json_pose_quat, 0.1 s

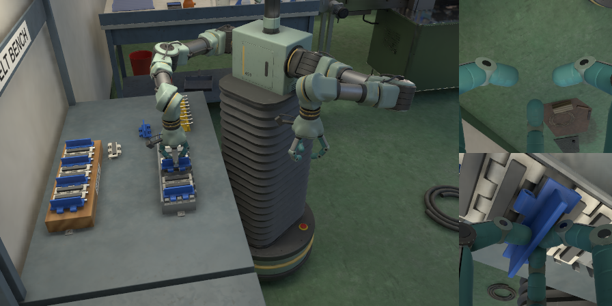R 577 38 95, 1 1 -100, -59 -81 -1, 4, tips 0 -13 132, 7 5 132, -6 5 131. L 360 419 192, 0 0 -100, -58 -81 -1, 36, tips 0 26 132, 23 -13 132, -22 -13 132. Base. Camera 1266 962 942, -59 -56 -58, -69 73 -1
{"right": {"position": [0.577, 0.038, 0.095], "rotation": [0.004, -0.951, 0.309, -0.002], "gripper": 0.004, "thumb": [0.000, -0.013, 0.132], "index": [0.007, 0.005, 0.132], "middle": [-0.006, 0.005, 0.131]}, "left": {"position": [0.360, 0.419, 0.192], "rotation": [0.003, -0.952, 0.306, -0.001], "gripper": 0.036, "thumb": [0.000, 0.026, 0.132], "index": [0.023, -0.013, 0.132], "middle": [-0.022, -0.013, 0.132]}, "base": [0.000, 0.000, 0.000]}

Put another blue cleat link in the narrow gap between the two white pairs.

{"right": {"position": [0.578, 0.037, 0.089], "rotation": [-0.011, -0.951, 0.309, 0.005], "gripper": 0.000, "thumb": [0.000, -0.007, 0.129], "index": [0.002, 0.000, 0.128], "middle": [-0.002, 0.001, 0.127]}, "left": {"position": [0.361, 0.419, 0.192], "thumb": [0.000, 0.027, 0.132], "middle": [-0.022, -0.013, 0.133]}}
